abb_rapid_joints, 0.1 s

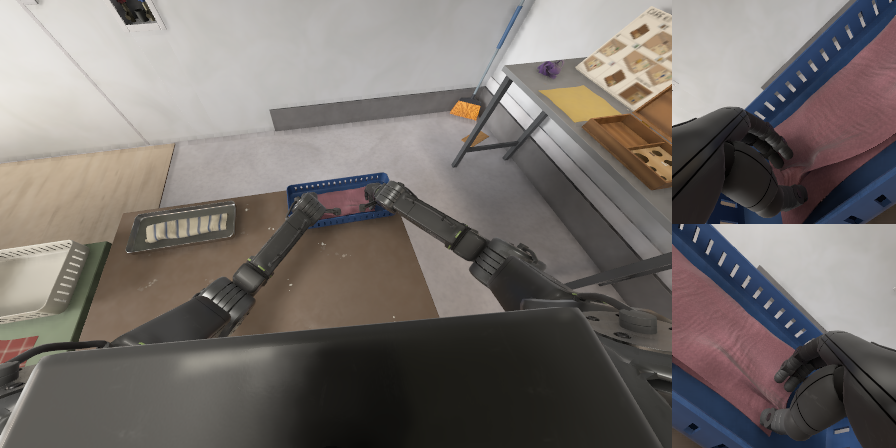R joints 32 30 -55 79 16 -48 45, 576 -165 29, 5 1 -100, 99 10 5, 27, tips 13 20 104, 18 60 105, 3 59 105, -11 59 102, -23 60 92. L joints 23 3 -41 75 -12 -62 51, 557 34 28, 5 0 -100, -99 -10 -5, 27, tips 12 -20 104, 17 -60 105, 3 -58 105, -11 -59 102, -24 -60 92. Torso joints 839. Base. Head -5 60. Camera 120 -6 692, 49 -4 -87, -8 -100 0
T_ROB_R: MoveAbsJ [32.0,30.2,-54.6,79.3,16.2,-47.6,44.7], vmax, fine, tool0;
T_ROB_R: g_MoveTo 27.1;
T_ROB_R: Set_thumb [12.7,19.7,104.5];
T_ROB_R: Set_index [17.6,59.8,105.3];
T_ROB_R: Set_middle [3.3,59.1,105.1];
T_ROB_R: Set_ring [-10.7,58.8,102.5];
T_ROB_R: Set_little [-23.2,59.6,91.8];
T_ROB_L: MoveAbsJ [23.2,3.5,-40.9,74.7,-12.4,-62.3,50.9], vmax, fine, tool0;
T_ROB_L: g_MoveTo 26.9;
T_ROB_L: Set_thumb [12.4,-19.5,104.3];
T_ROB_L: Set_index [17.2,-59.5,105.0];
T_ROB_L: Set_middle [3.1,-58.4,104.9];
T_ROB_L: Set_ring [-10.8,-59.0,102.4];
T_ROB_L: Set_little [-23.7,-60.1,92.1];
Set_torso [838.9];
Set_base [0.0,0.0,0.0];
Set_head [-4.8,60.2];

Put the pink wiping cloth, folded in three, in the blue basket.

T_ROB_R: MoveAbsJ [31.0,32.1,-54.1,83.6,16.0,-49.7,45.6], vmax, fine, tool0;
T_ROB_R: g_MoveTo 26.7;
T_ROB_R: Set_thumb [12.7,19.4,104.2];
T_ROB_R: Set_index [17.6,59.1,105.1];
T_ROB_R: Set_middle [3.3,59.0,105.1];
T_ROB_R: Set_ring [-10.7,59.0,102.4];
T_ROB_R: Set_little [-23.0,60.1,91.7];
T_ROB_L: MoveAbsJ [21.9,4.2,-40.9,78.8,-12.4,-64.9,50.4], vmax, fine, tool0;
T_ROB_L: Set_thumb [12.5,-19.0,104.3];
T_ROB_L: Set_index [17.7,-59.5,104.9];
T_ROB_L: Set_middle [2.8,-59.3,104.7];
T_ROB_L: Set_ring [-10.7,-59.5,102.4];
T_ROB_L: Set_little [-23.4,-60.7,91.7];
Set_base [-0.1,0.2,0.0];
